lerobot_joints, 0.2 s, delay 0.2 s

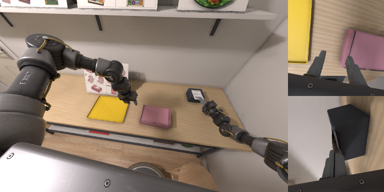R joints 46 42 -90 59 33 12 -13, 713 -348 83, 90 42 -12, -11 -4 -99, 0. L joints 100 30 -118 113 -54 -9 -11, 509 173 162, 17 -17 -97, -2 -98 17, 44. Torso joints 807. Base. Head 11 49. Camera 127 15 700, 65 13 -75, 19 -98 0
{"right_j1.pos": 45.6, "right_j2.pos": 42.2, "right_j3.pos": -89.6, "right_j4.pos": 58.8, "right_j5.pos": 33.4, "right_j6.pos": 11.6, "right_j7.pos": -12.8, "right_grip.pos": 0, "left_j1.pos": 100.1, "left_j2.pos": 30.4, "left_j3.pos": -118.4, "left_j4.pos": 113.1, "left_j5.pos": -53.6, "left_j6.pos": -8.7, "left_j7.pos": -11.2, "left_grip.pos": 40, "t1.pos": 807.2, "forward.pos": 0.0, "left.pos": 0.0, "turn_left.pos": 0.0, "pan.pos": 11.2, "tilt.pos": 48.7}

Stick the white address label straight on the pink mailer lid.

{"right_j1.pos": 50.6, "right_j2.pos": 49.0, "right_j3.pos": -93.4, "right_j4.pos": 71.9, "right_j5.pos": 31.9, "right_j6.pos": 4.8, "right_j7.pos": -14.1, "right_grip.pos": 0, "left_j1.pos": 100.2, "left_j2.pos": 30.4, "left_j3.pos": -118.4, "left_j4.pos": 113.1, "left_j5.pos": -53.6, "left_j6.pos": -8.5, "left_j7.pos": -11.2, "left_grip.pos": 40, "t1.pos": 806.2, "forward.pos": 0.0, "left.pos": 0.0, "turn_left.pos": 0.0, "pan.pos": 11.2, "tilt.pos": 48.7}
